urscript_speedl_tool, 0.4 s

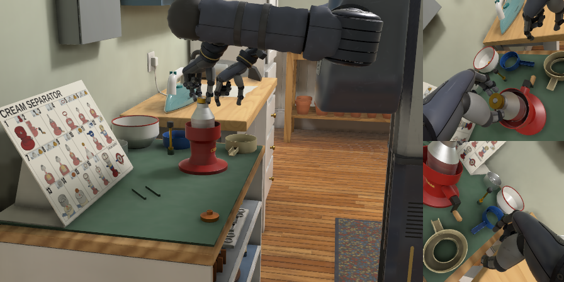R 57 358 1750, 0 100 0, -98 0 -22, 36, tips 15 12 124, 15 82 125, 7 44 75, -10 40 65, -22 39 59. L -26 296 1513, 1 100 0, 60 -1 -80, 36, tips 15 -21 125, 24 -73 126, 6 -73 125, -10 -41 65, -22 -39 59. Base. Camera 517, 0 27 96, 100 0 0

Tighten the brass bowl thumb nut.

speedl(in_tool([0.000, 0.000, 0.000, 0.00, 0.00, 0.00]), a=5) # right
rq_move(161) # right
set_thumb([0.000, 0.000, 0.000]) # right
set_index([0.000, 0.000, 0.000]) # right
set_middle([0.000, 0.000, 0.000]) # right
set_ring([0.000, 0.000, 0.000]) # right
set_little([0.000, 0.000, 0.000]) # right
speedl(in_tool([-0.001, -0.001, 0.000, 0.00, 0.02, -2.01]), a=5) # left
rq_move(159) # left
set_thumb([0.000, 0.000, 0.000]) # left
set_index([0.000, 0.000, 0.000]) # left
set_middle([0.000, 0.000, 0.000]) # left
set_ring([0.000, 0.000, 0.000]) # left
set_little([0.000, 0.000, 0.000]) # left
set_base([0.000, 0.000, 0.000])
